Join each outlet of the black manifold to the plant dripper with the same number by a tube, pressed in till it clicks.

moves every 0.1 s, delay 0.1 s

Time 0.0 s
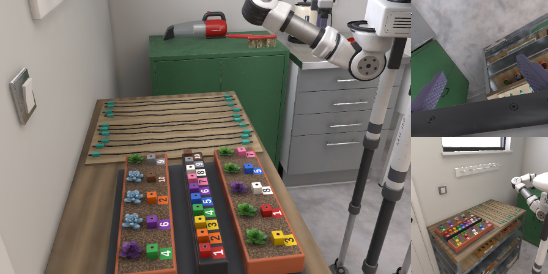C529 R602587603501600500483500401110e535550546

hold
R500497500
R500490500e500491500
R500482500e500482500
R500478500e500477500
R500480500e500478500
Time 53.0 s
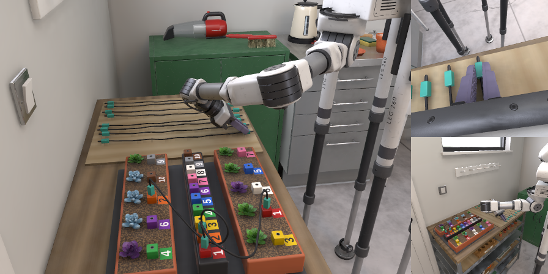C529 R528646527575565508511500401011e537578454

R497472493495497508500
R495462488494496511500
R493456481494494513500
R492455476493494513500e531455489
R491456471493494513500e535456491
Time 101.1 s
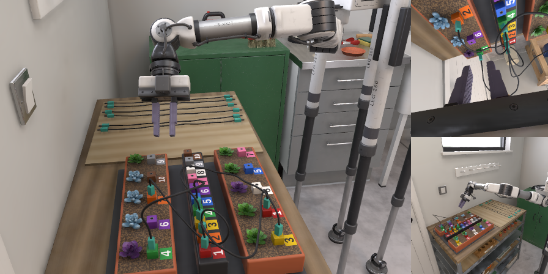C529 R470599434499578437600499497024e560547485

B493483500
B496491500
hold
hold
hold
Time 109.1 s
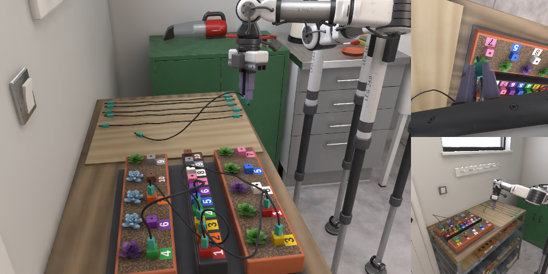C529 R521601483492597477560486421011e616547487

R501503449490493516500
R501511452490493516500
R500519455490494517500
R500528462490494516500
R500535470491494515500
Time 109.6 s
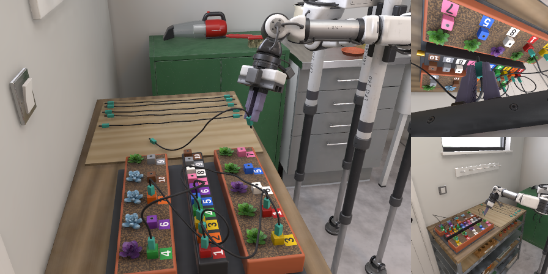C529 R521606460470587461571493430011e628556489

R499538481493495513500
R499537489495496510500
R499528496497498506500
R500517499498499503500e503516501
R500507501e500510500
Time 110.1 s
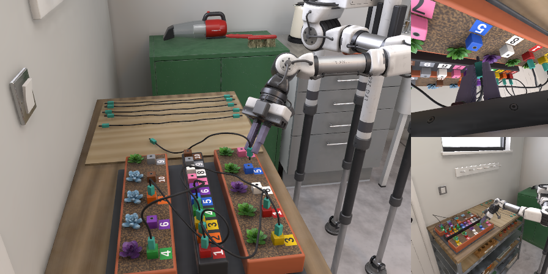C529 R520623453459576450577500436011e635574490

hold
hold
R500501500
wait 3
R501500499
hold
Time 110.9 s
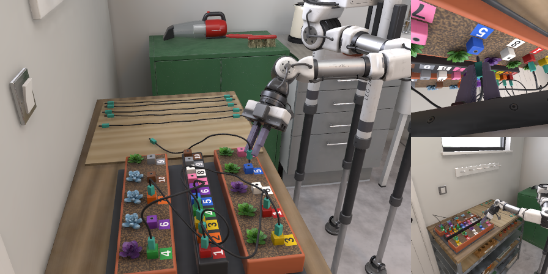C529 R520624453459576450577500436011e635575490

hold
hold
R499502501
R498505501
R498507501
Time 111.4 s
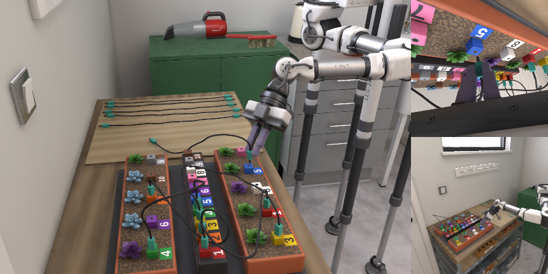C529 R520625453459576450577500436011e635576490

R499509500
R500513500501500499500
R500516500
R500521499502500498500
R500524499
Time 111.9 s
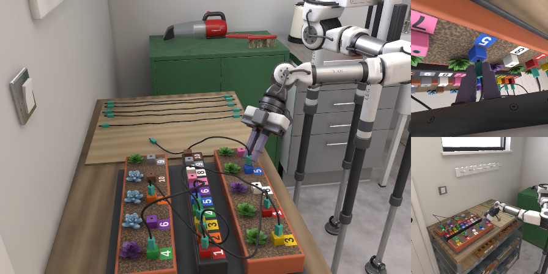C529 R520628453458576450577499436011e635577489

R500524499504499497500
hold
R500517499
R500512499503500497500
R500505499501500498500
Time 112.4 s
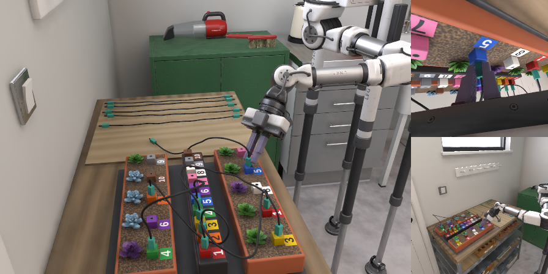C529 R520630453458576450577500436011e635578489

R500499499501500499500
R500497499
hold
R500497499499499500500
hold
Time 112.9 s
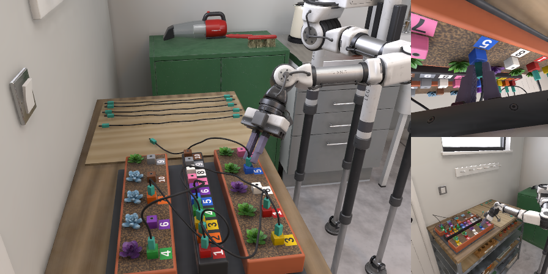C529 R520630453459577451577500436011e634577489

hold
R500497500499500500513
hold
hold
hold
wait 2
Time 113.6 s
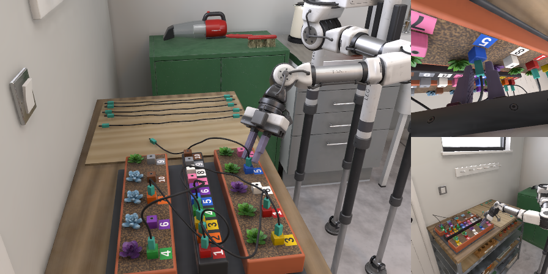C529 R520629453459576450577500436024e634577489

R501501500
R503497503
R505492507
R508483511502499500500
R509476512505497500500e509488505
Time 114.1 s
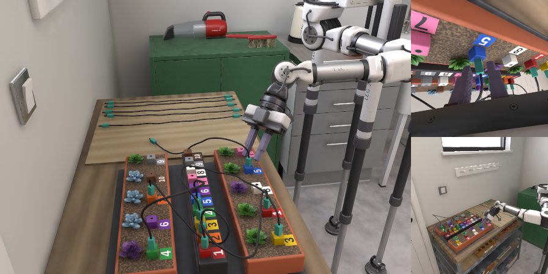C529 R521626455459576450577500436024e636574490

R507470512509494500500e503485502
R502468511513492500500
R495467511515490501500
R489471513516490501500
R482474515517490500500
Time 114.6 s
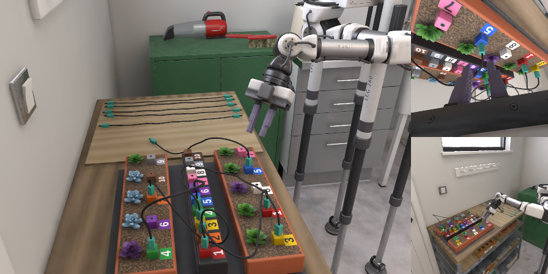C529 R523612460464584460584510446024e635567490

R476479517517490500500
R471485519517489500500
R469490520516489500500
R467494521516490500500
R467497521516490501500
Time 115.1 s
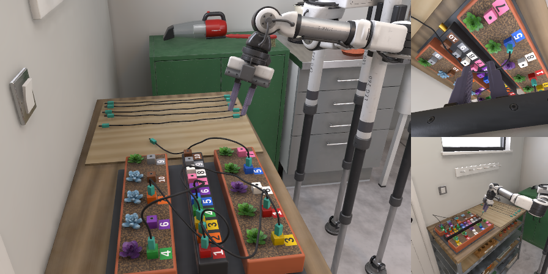C529 R509602471471594483593523471024e614560483

R467498521517490501500
R467499522517490501500
R466500522516489501500
R466502521516489500500
R467503521516490500500
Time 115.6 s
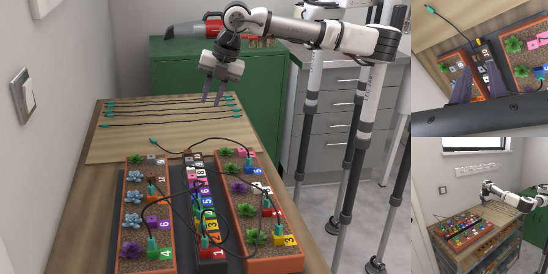C529 R492601482471596506596529498024e596563480

R467505521516490501500
R467508520517490501500
R468511520517489501500
R470516519516489501500
R472519518516490501500
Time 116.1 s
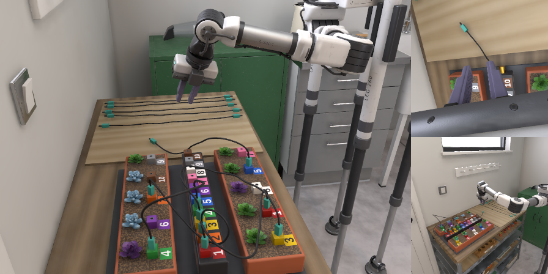C529 R476604492469591527594526522024e584569479

R474523516516490500500
R477526514516490500500
R480529512516490501500
R483531511517489501500
R484532511517489501500
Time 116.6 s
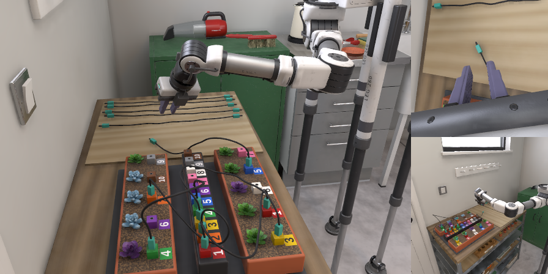C529 R463617501462580546588516545024e575582480

R485533510516490500500
R486533510513492500500
R488530509510493501500
R492523507506495501500
R496515504503498500500
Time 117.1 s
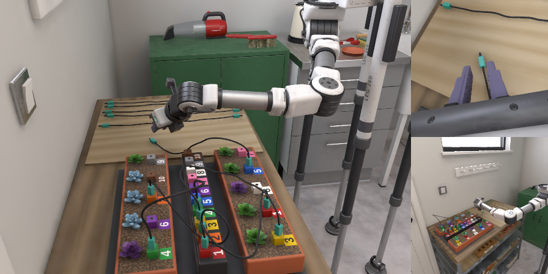C529 R455635507452565559578501562024e573601484

R499507502
R500502501500500500500
R500500500
hold
R500501500
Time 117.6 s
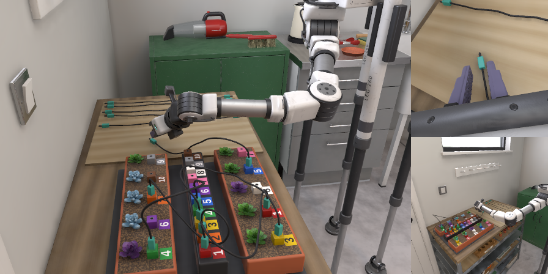C529 R455637508452564560578500563024e573602484

R498505503
R495511507
R491518511
R489521512500499500500
R492517510
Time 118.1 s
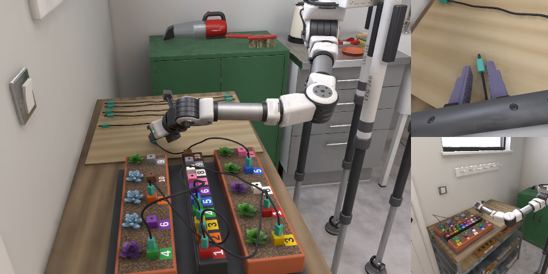C529 R452644512452564559578500563024e570605486

R495510506
R498505502
hold
hold
R500499500500500500476
hold
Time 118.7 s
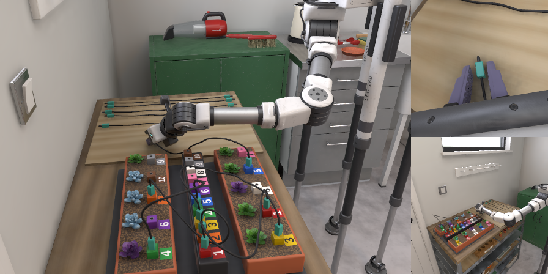C529 R450647513451564559577500563024e569606487

hold
hold
hold
hold
hold
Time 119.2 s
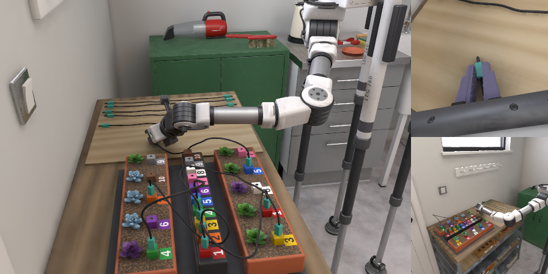C529 R450647513451564559577500563011e569606487

hold
R501493499498500498500
R501483497495500496500
R503470493491501493500
R505460489488501490500
R507453484485500488500
R509451480484500488500
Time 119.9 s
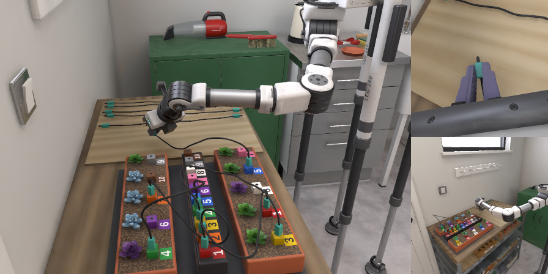C529 R452633509460577549578500563011e565587483

R511452475485501488500
R513454471485501487500
R515459465484501487500
R517465460484500487500
R519473453485500488500
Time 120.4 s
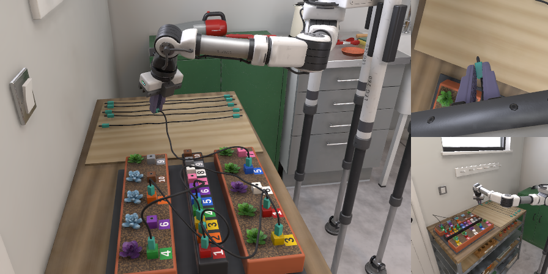C529 R458610494480595524579501562011e560562486

R520479449485501488500
R521486447484501487500
R522491445484500487500
R522496444484500487500
R523499443484501487500
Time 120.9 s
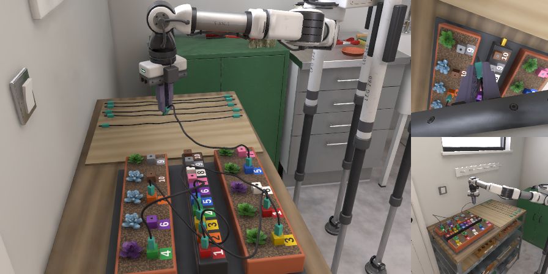C529 R469601466502600497579500561011e555552490

R522502444483501487500
R522505444483501488500
R521510446484501488500
R520516448484501487500
R517526456484501487500
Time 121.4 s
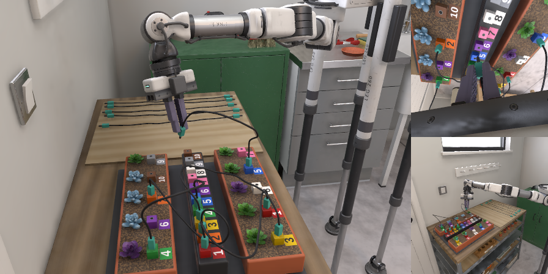C529 R479603440522593471580500560011e550552493

R513536464484501488500
R509540475487501490500
R505539486490501493500
R502530494494500496500
R500518498
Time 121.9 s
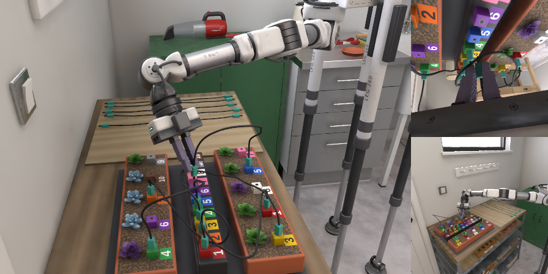C529 R486621423538577449581499559011e543564494

R500508500
hold
hold
hold
hold
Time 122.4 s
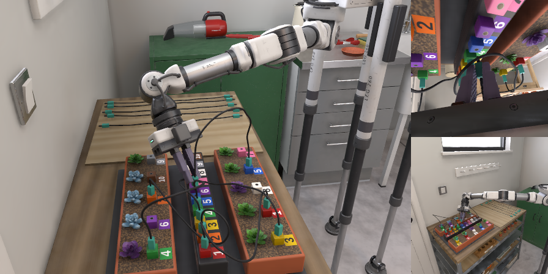C529 R486624423539576448580499559011e543565494

hold
hold
hold
hold
hold
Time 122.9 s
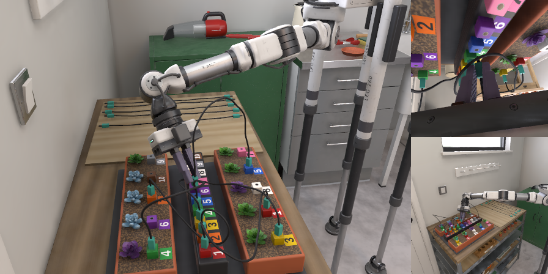C529 R486624423539576448580499559011e543565494

hold
hold
R500503499
R500505499
R501508499
R501509499
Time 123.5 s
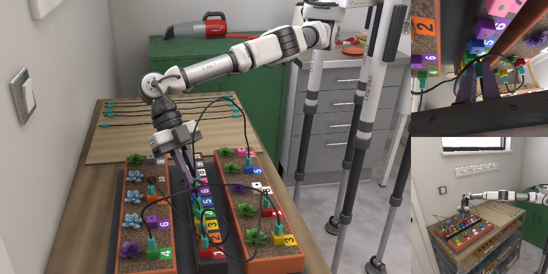C529 R486625423539576448580499559011e543566494

R501512499
R500514499
R500517499501500501500
R500524499503501502500
R500528499
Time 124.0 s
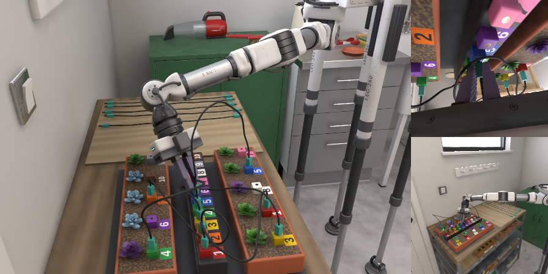C529 R486629422539576448580500560011e542569494

R500533499
R500530499504500501500
R500529499
R500522499
R500514499503501501500
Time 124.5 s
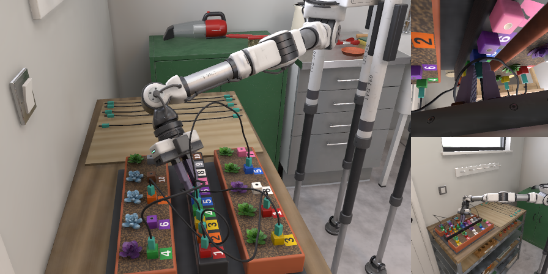C529 R486631422538576447580501559011e542570494

R500506499502501500500
R500499499
R500497499501500500500
hold
hold
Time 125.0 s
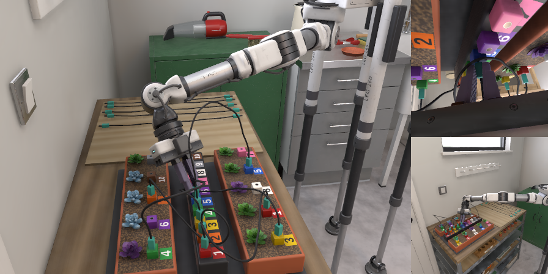C529 R486631422539576448581500559011e543569494

R500497500500500500513
hold
hold
hold
hold
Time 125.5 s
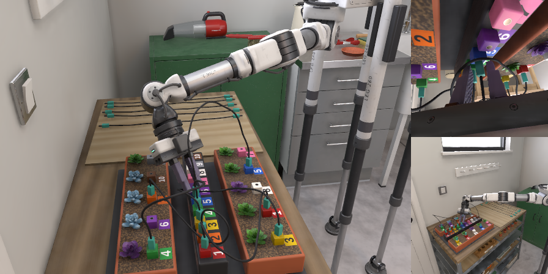C529 R486630422539576448580500559024e543568494

hold
R499499502
R497495505
R494487508501501499500
R491479512503503499500
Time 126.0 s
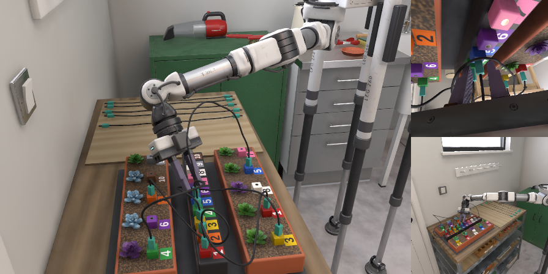C529 R485627424539576448581499559024e542567494

R491471514506505498500
R494466514509508496500
R497464515511511495500
R500465519513512495500
R504470525514512495500
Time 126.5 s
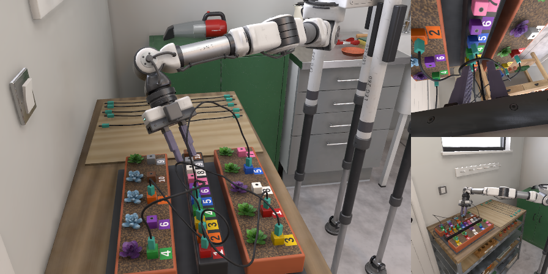C529 R482612431537581454588486546024e542559495

R505476531514512494500
R507483536514512494500
R507489540514513494500
R509494542514513494500
R509497543514512494500
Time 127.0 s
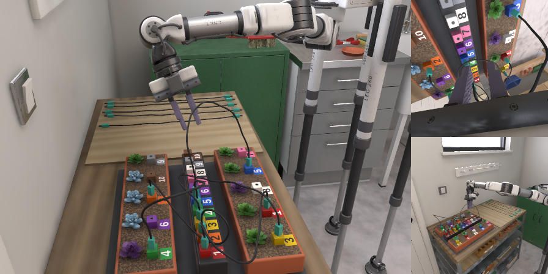C529 R485602449536587466593469519024e550549494

R509499543514512494500
R508500543514512494500
R509501544514512494500
R509502544515512494500
R509504543515512494500
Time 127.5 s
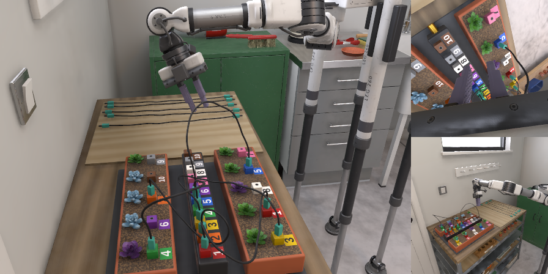C529 R491601474540590481589457486024e558545492

R509506543514512494500
R509507543514512494500e502501499
R508508543514512494500e500495502
R509509543514512494500e498497502
R509511543515512494500
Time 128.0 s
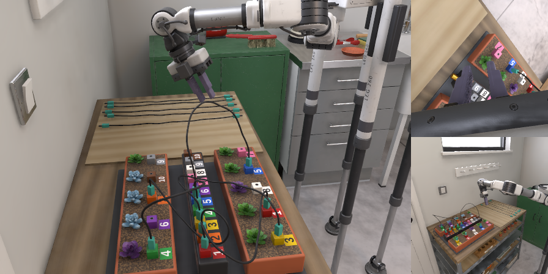C529 R496604497547588493577455455024e558544491

R509512541515512494500
R508513540514512495500e493505501
R508514540514512495500e492499504
R509515540514512494500
R509516539514512494500
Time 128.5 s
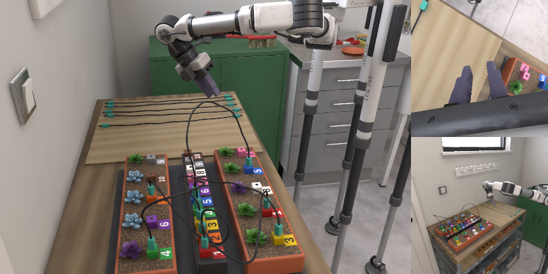C529 R501611518556583503560463429024e555547492

R508517538514512495500e487510503
R508518538514512495500e485505506
R509518538514513494500e484512505
R509519537514513494500e483515505
R509520536514512494500e482510508
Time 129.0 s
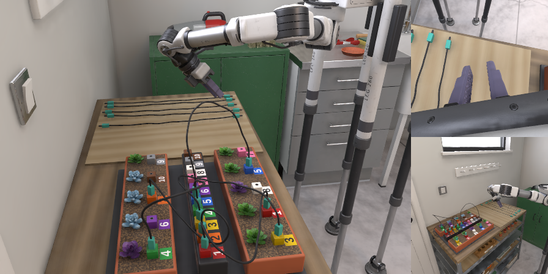C529 R506620538566575509538478410024e547554494

R509521535513512495500e482512508
R510522534513512495500e480513510
R510524530513511495500e481513510
R510527523511509496500e485517507
R509524515507506498500
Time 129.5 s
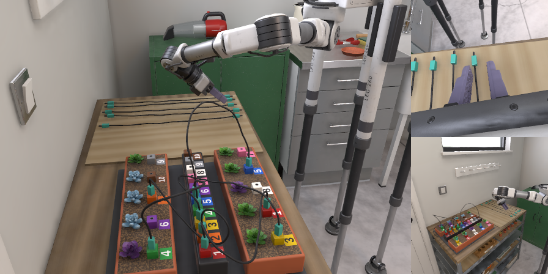C529 R512632554575565511517497401024e537561499

R507518508503503499500
R504510503
R501504501501500500500
hold
R500500500500500500500
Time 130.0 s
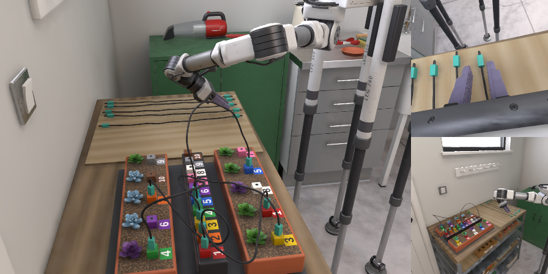C529 R514637557576564511514500401024e536565499

hold
R503503501
R507508501
R513514502
R517520502500501500500
R516520502
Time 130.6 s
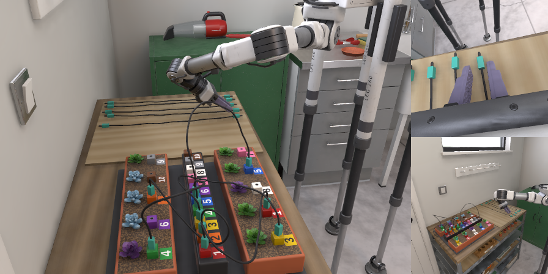C529 R518642557576564511514500401024e537568497

R512514501
R506507501
R502503501
R500501500
hold
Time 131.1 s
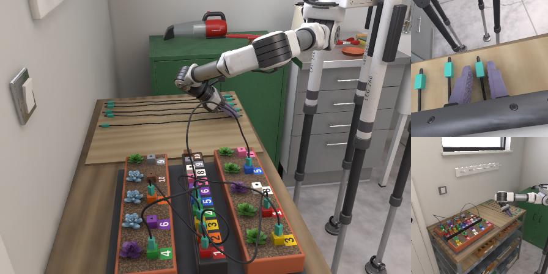C529 R522647558576564510513500401024e538570497

R500499500500500500476
hold
R500500500
hold
hold
hold
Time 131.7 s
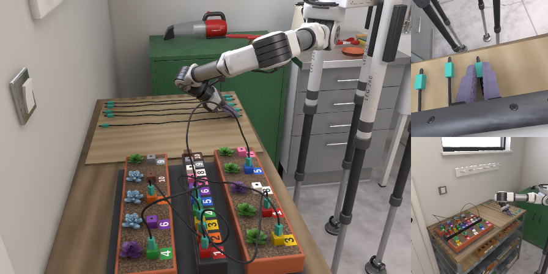C529 R522647558576564510513500401011e538570497

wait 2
R499495499498498501500
R499488497495496502500e504484499
R497479492492493503500e508474498
R496472486490490504500e514468496
R493470478488489505500e519465495
R491471472487488506500e521465496
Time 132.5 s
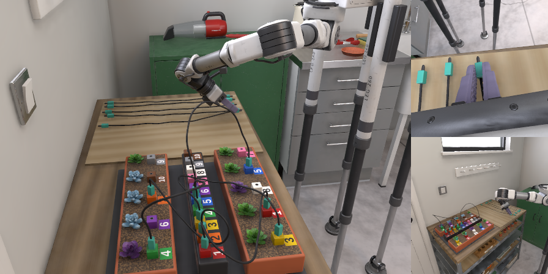C529 R520637553571570510525489404011e544557495

R490474468487488506500e521467498
R490475466487488506500e521470499
R490476465486488505500e522483495
R489477464486487506500e521487495
R489478464486487506500e519488496
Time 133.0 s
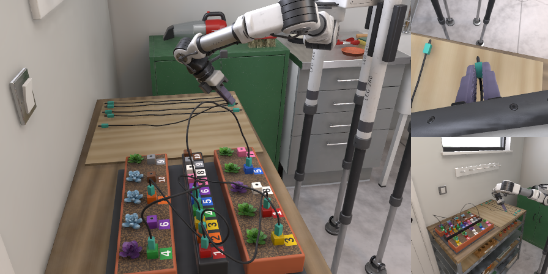C529 R515625538562578507545472415011e553545493

R489478464486488506500e517492496
R489478464486488505500e515491498
R489479462487488505500e513488501
R489480461486488506500e512494498
R489482461486488506500e511497497
